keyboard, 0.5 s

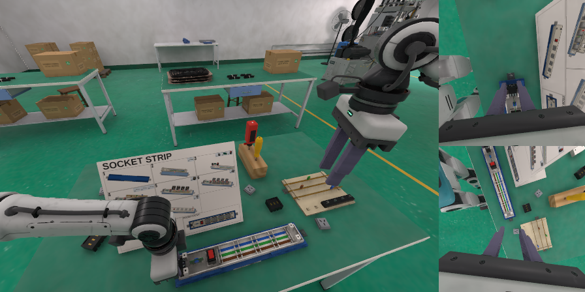R 264 285 267, 0 100 0, 20 0 98, 42. L -123 543 154, 0 100 0, -25 0 97, 29. Base. Camera 1388, 0 61 79, 100 0 0

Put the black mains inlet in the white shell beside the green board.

L> f4 x28
